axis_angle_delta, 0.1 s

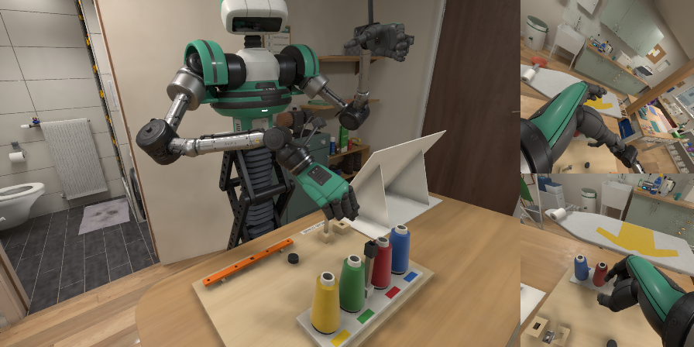R 536 -129 177, 1 44 -90, 100 -3 0, 16, tips 15 25 125, 16 69 126, 6 43 74, -10 41 66, -21 39 60. L 468 24 531, 16 -94 -29, -98 -18 4, 96, tips 15 12 123, 21 -106 124, 4 -106 125, -13 -107 122, -28 -104 102. Base. Camera 842 -545 464, -78 51 -36, 56 83 -5

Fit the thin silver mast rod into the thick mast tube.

right position: -5.4 2.4 -1.0; rotation: 0.21 0.78 0.59 0.5; gripper: 1.6; index: 0.0 0.0 0.0; middle: 0.0 0.0 0.0; ring: 0.0 0.0 -0.1; little: 0.0 0.0 0.0
left position: 0.0 0.0 0.0
base: 0.0 0.0 0.0
